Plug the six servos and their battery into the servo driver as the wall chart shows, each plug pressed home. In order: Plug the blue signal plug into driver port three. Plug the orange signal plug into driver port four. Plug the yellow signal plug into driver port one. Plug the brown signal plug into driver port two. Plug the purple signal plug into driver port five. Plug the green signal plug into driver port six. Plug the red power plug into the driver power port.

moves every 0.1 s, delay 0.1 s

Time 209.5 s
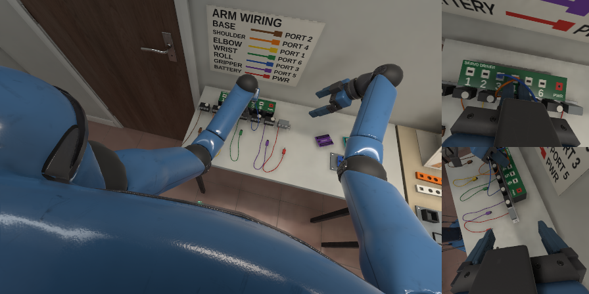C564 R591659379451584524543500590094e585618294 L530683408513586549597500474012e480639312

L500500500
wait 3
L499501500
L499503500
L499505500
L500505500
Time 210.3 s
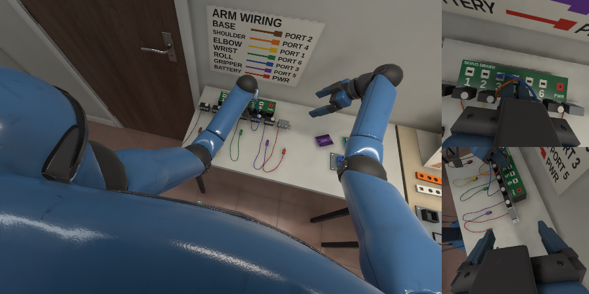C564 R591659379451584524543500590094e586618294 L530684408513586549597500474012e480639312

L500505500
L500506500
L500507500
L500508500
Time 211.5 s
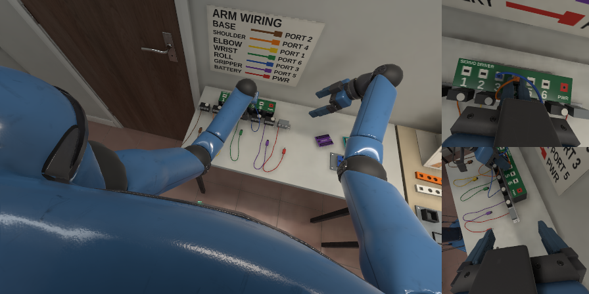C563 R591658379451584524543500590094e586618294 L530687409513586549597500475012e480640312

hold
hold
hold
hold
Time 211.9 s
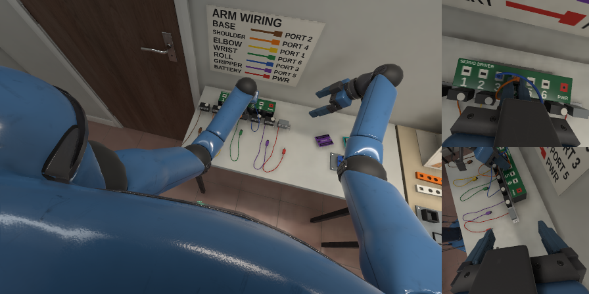C564 R591658379451584524543500590094e586618294 L530687409513587548597500475012e480639312

hold
hold
hold
hold
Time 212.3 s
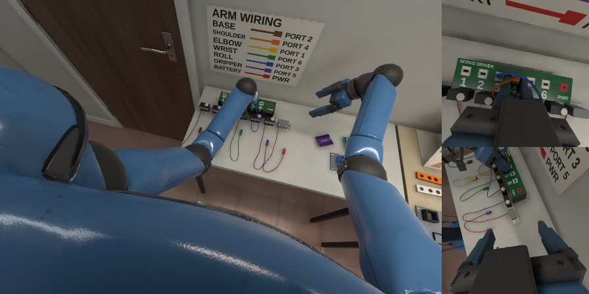C564 R591659379451584524543500590094e585618294 L530687409513587548597500475023e480639312

hold
L498495496
L497489490
L494478476
L490469461501502501500
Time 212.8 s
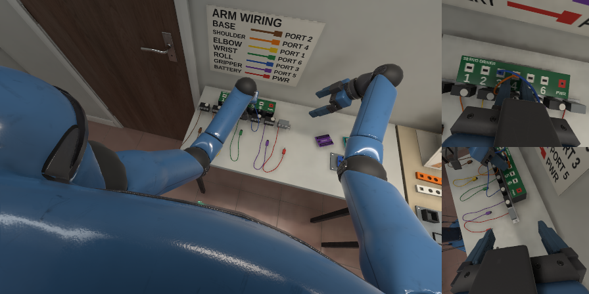C564 R591659379451584523543500590094e585618293 L528680401513587548597500474023e478642307

L485471446504509505500
L483479436507519511500
L482490435510530518500
L483497437514539524500
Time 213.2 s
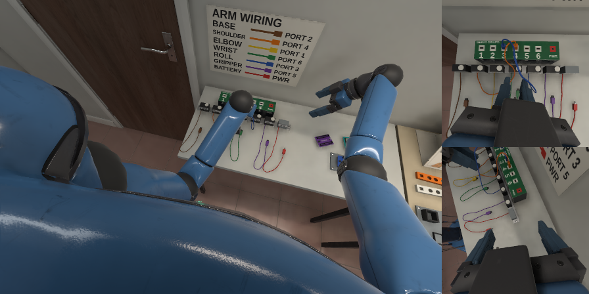C564 R591658379451584524543500590094e586618294 L521673377514584553585518450023e467651287

L483500442516542528500
L483501448516542531500
L483502463517541532500
L484504480517540533500
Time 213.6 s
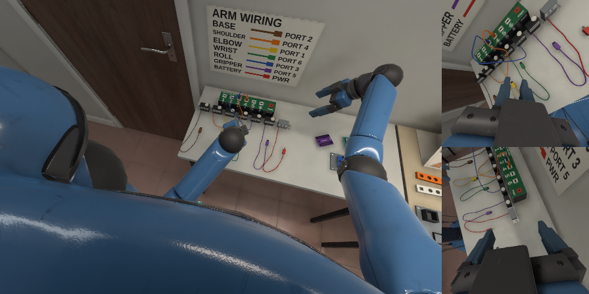C564 R591658379451584524543500590094e586618294 L514673355515575564523560424023e449652266

L484509494517539534500
L484514501517537535500
L483521504517535537500
L483525504518534538500
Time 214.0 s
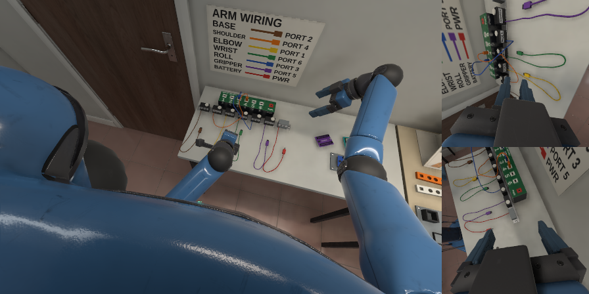C564 R591659379451584524543500590094e586618294 L507679354516566573447569450023e439650257

L483527504518533539500
L485526503518531539500
L489522502517529539500
L493517501516525537500
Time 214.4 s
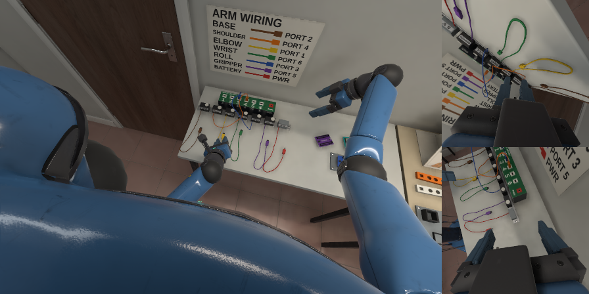C564 R591658379451584524543500590094e586618294 L500691356517554583402520507023e435648251

L497510501511517526500
L499504500506509514500
L499501500502504506500
hold
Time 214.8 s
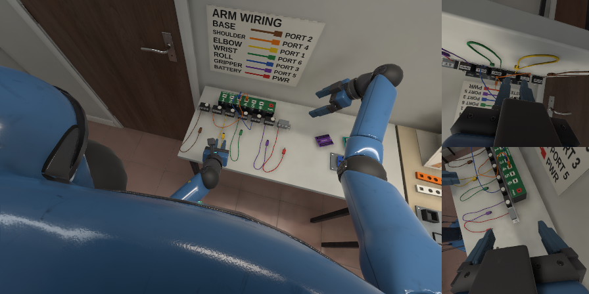C564 R591659379451584524543500590094e585618294 L500693356518550585402500521023e434648250

hold
hold
L501501503
L502504508
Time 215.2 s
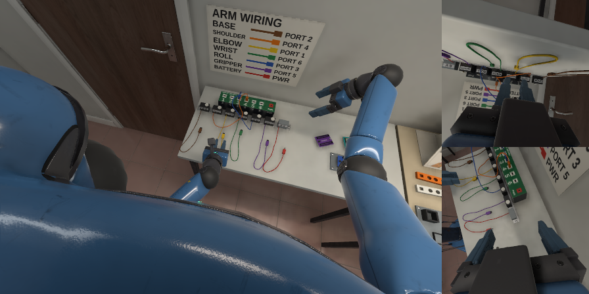C564 R591659379451584524543500590094e586618294 L500693357518550584402500521023e435648251

L504508518
L505513526
L505515526
L504514521
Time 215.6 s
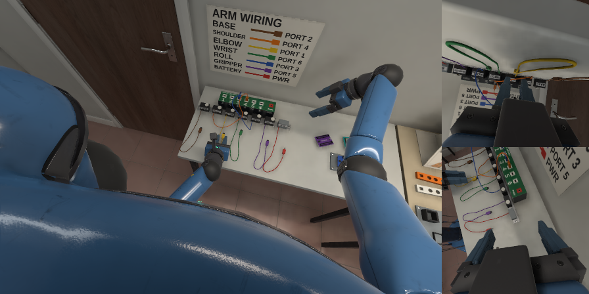C564 R591659379451584524543500590094e585618294 L502699366518550584402500521023e442650256

L503510512
L501505504
hold
hold
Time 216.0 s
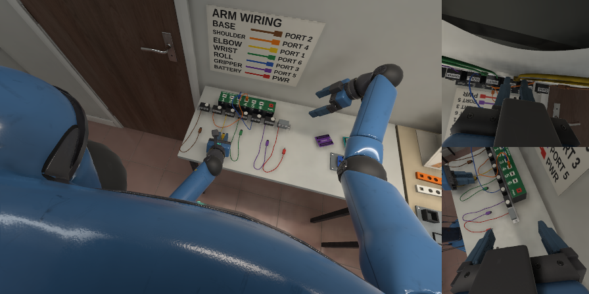C564 R591659379451584524543500590094e586618294 L502702370518550584402500521023e445651259

hold
hold
L500500500501501500477
hold
L499500499500500500500
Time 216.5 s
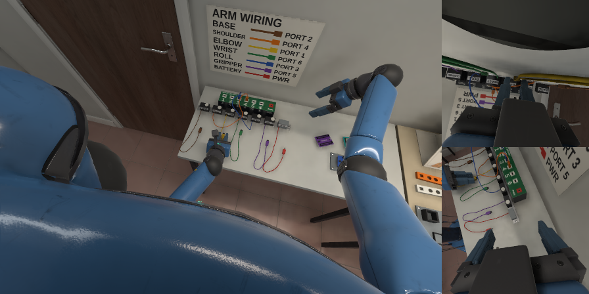C564 R591659379451584524543500590094e585618294 L502702370519550585402500522023e445651258

hold
hold
hold
hold
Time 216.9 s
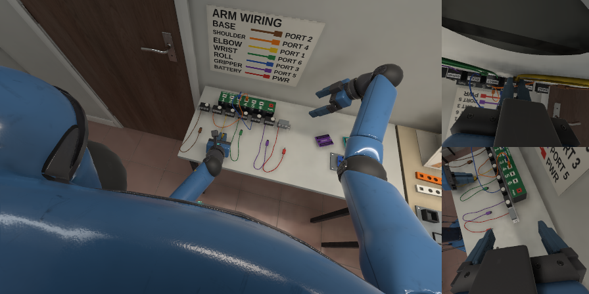C564 R591659379451584524543500590094e585618294 L502702370518550585402500521012e445651258

hold
L500495500499498498500
L500488500497496493500
L499477501492488481500
L497467503487479470500
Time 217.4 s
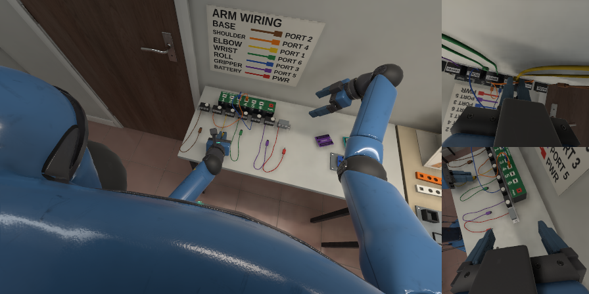C564 R591659379451584524543500590094e586618294 L502696370518552583402515512012e445651258

L496462509484474463500
L495461518482471461500
L495466531482468461500
L496473542482467462500
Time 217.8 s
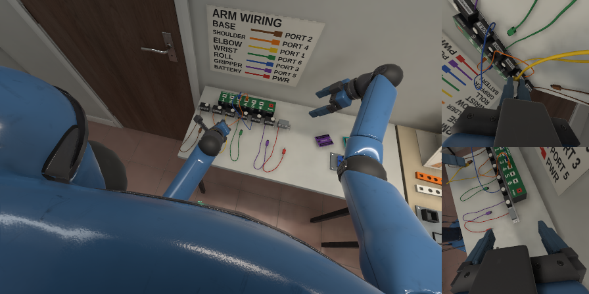C563 R591658379451584524543500590094e586618294 L500680378517563576432564462012e451652265

L498484549482466463500
L501494552482464465500
L504498551483462466500
L506499548483461467500
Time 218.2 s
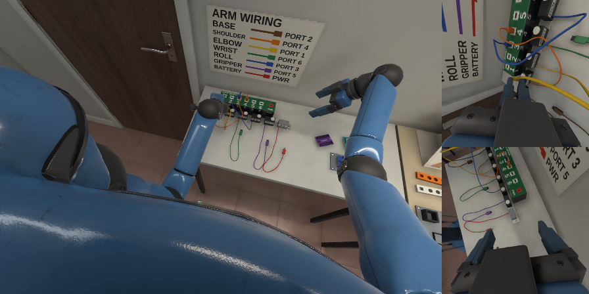C564 R591659379451584524544500590094e585618294 L501676403516574565513564424012e462651289

L507501540483460468500
L507502531483459470500
L505506518484458472500
L503511508485458473500
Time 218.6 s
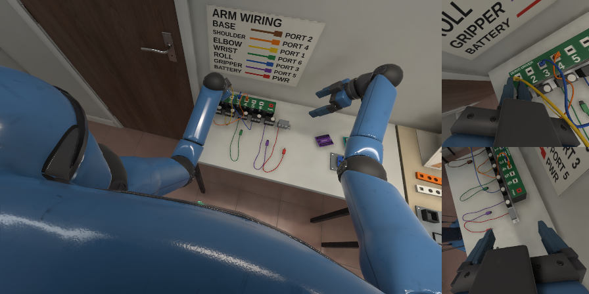C564 R591659379451584524544500590094e585618294 L503678415514583554579524444012e468644308

L501513502487463478500
L500512500490471484500
L499508500495483491500
L499504500
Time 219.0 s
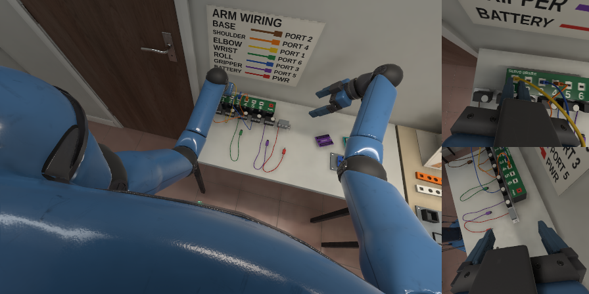C564 R591659379451584524543500590094e586618294 L504683415512587549597501474012e470642312

L500502500
L500500499500500500500
L500499499
hold
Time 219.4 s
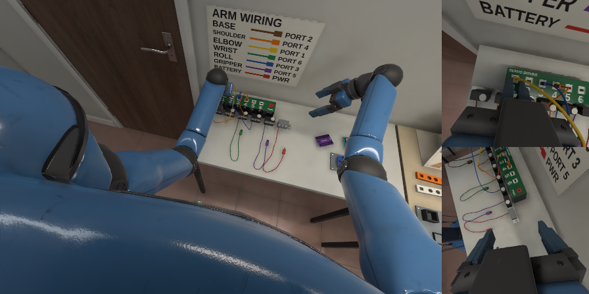C564 R591659379451584524543500590094e585618294 L503683415512587548597500475012e470642312

hold
L500500500
L500501500
L500503500
L500505500
L500506500
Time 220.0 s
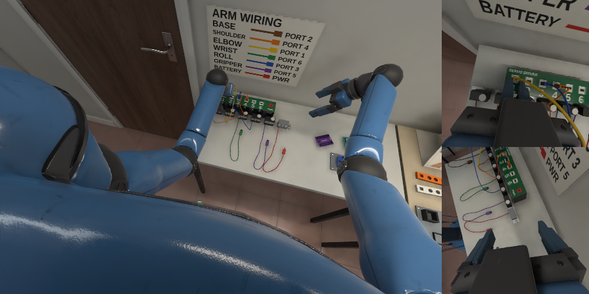C564 R591659379451584524543500590094e585618294 L504685415512587549597500475012e470642312

L499506500
L500505500
L500507500
L500509500
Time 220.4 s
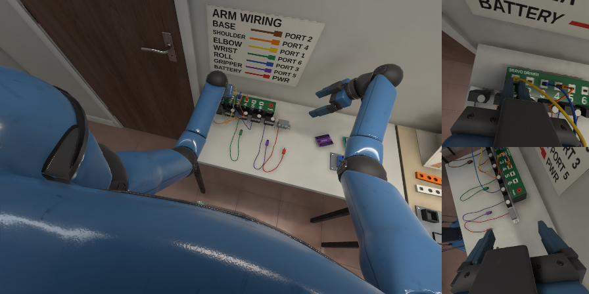C563 R591658380451584524543500590094e586618294 L504686416512586549597500475012e469642312

L500510500
L500509500
L500507500
hold
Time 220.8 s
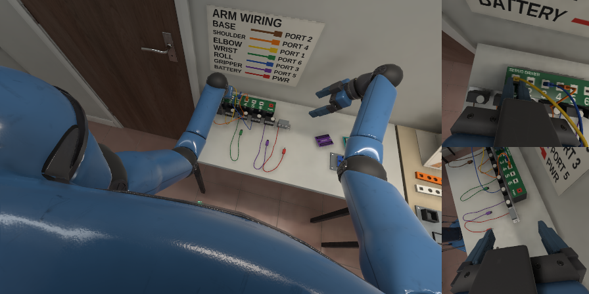C563 R591658380451584524543500590094e586618295 L504687416512586550597501475012e469642312

hold
L500504500
L500501500498500500514
L500500500498500500511
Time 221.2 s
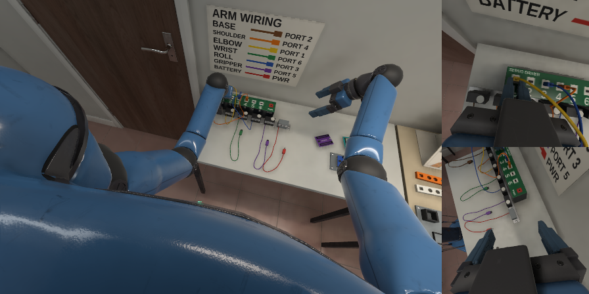C564 R591659379451584524543500590094e586618294 L503687415513586549597500475012e469642311

hold
hold
hold
hold
hold
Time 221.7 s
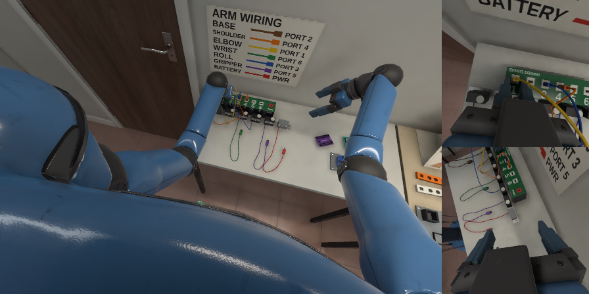C564 R591658379451584524543500590094e586618294 L504687415512587548597500475023e469642312

hold
L499495496
L497489490
L494478477
L490469463500499499500
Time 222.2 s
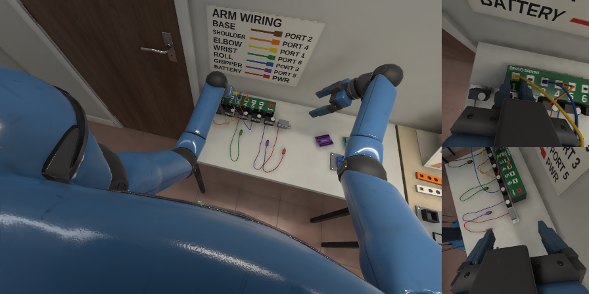C564 R591659379451584523543500590094e585618294 L502682410513587548597500475023e468644307

L487472450500491494500
L485480443500480488500
L485489442499468480500
L485496445498459474500
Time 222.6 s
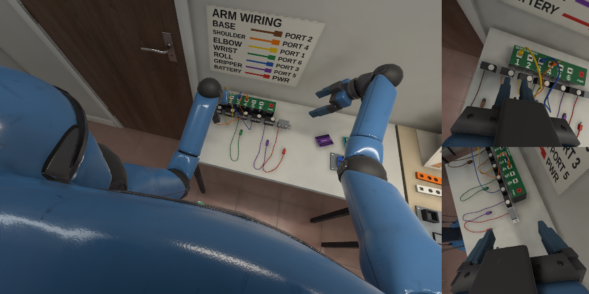C564 R591659379451584524543500590094e586618294 L496673387514584552598482503023e461651286

L485500450498456470500
L485501455498456468500
L485502469497456467500
L484504483497457467500
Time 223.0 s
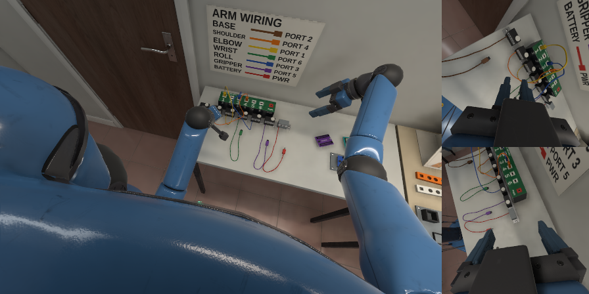C564 R591659379451584524543500590094e586618294 L490673369515580558565448555023e452652263

L483510495497458466500
L482516502497459465500
L481523505497460464500
L480529505497460463500
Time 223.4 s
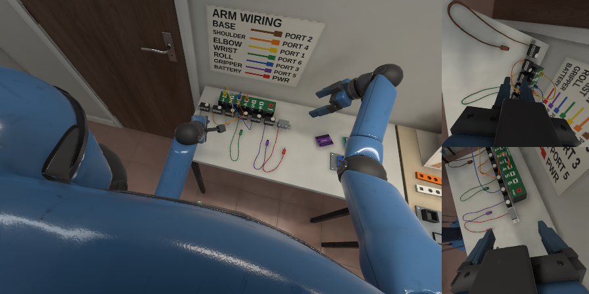C564 R591659379451584524543500590094e586618294 L482678367517574565488436576023e450650253

L481532504496461462500
L484531504496462462500
L488526503496464462500
L492519502497468465500
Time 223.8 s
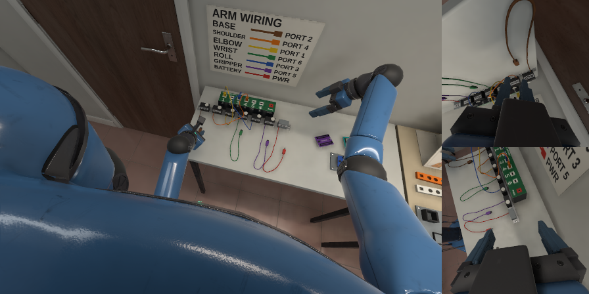C564 R591658379451584524543500590094e586618294 L475692369518568571419469550023e452649248

L495511500498478476500
L498505499499489487500
L500501500500495494500
hold
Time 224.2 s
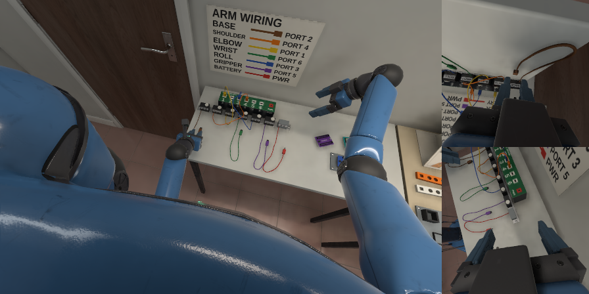C564 R591659379451584524543500590094e585618294 L473696369519564575403500525023e452649247

hold
L500501502501501500500
L501502505503501500500
L503505511506501499500
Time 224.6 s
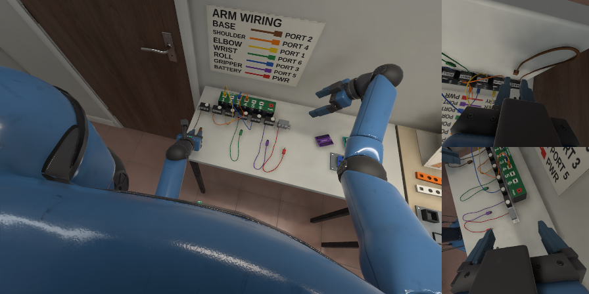C564 R591659379451584524543500590094e585618294 L473697371519562576403500524023e452649247

L504508515509501498500
L504510515509501498500
L503509512507501498500
L501507507504501498500
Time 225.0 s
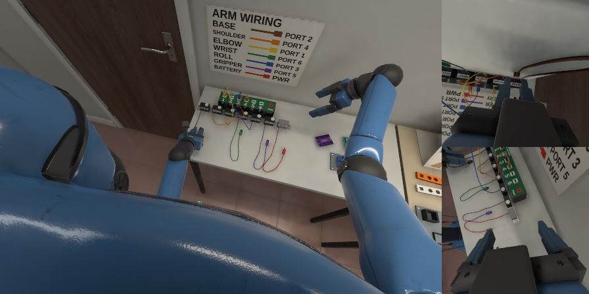C564 R591659379451584524543500590094e586618294 L475700376522553582403500526023e453650251

L500503502502500499500
hold
L501500499
hold
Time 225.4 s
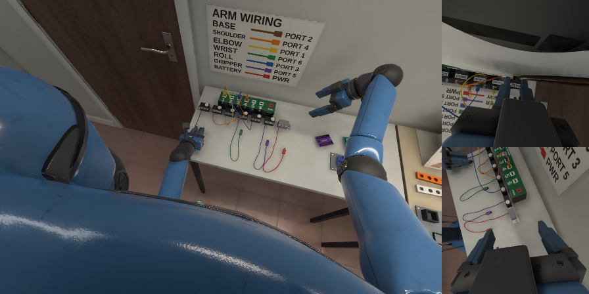C564 R591659379451584524543500590094e586618294 L475701377523550584403500526023e453650252

hold
L500500501500500500477
hold
hold
